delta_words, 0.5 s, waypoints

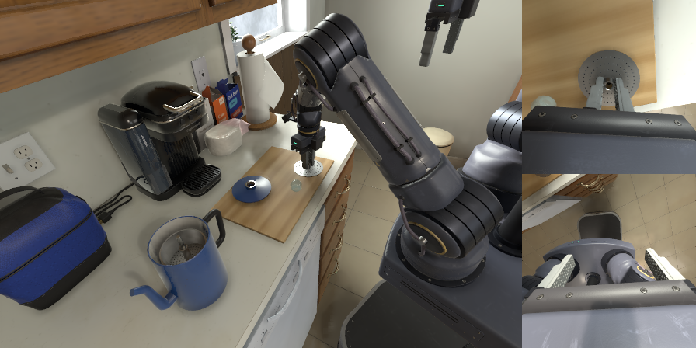R 402 204 664, 0 100 0, 78 0 63, 110. L 101 523 698, 0 100 0, 78 0 63, 17. Base. Camera 549, -7 62 78, 99 11 0

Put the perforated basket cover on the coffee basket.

R right 0 L left 5 up 21 near 7 close 17 B500500500
